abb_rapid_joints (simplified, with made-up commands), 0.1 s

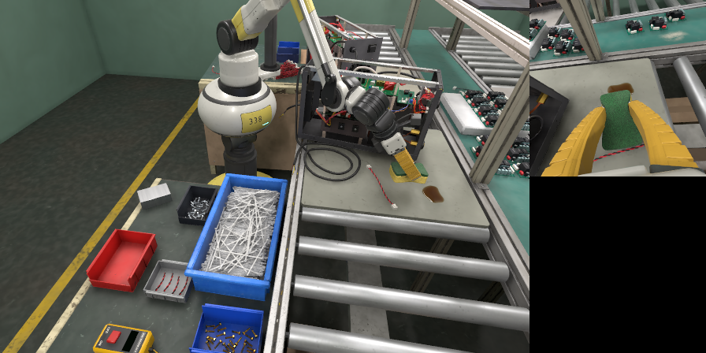R joints -2 53 142 32 65 -56, 745 155 252, 40 50 -77, 78 -62 0, 42. Torso joints 79. Camera 1092 -633 824, -63 45 -63, 58 81 0
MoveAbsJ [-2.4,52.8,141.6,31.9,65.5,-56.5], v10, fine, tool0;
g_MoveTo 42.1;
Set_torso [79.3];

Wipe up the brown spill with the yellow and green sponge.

MoveAbsJ [-6.6,56.4,139.7,30.5,62.9,-52.6], v400, fine, tool0;
g_MoveTo 39.9;
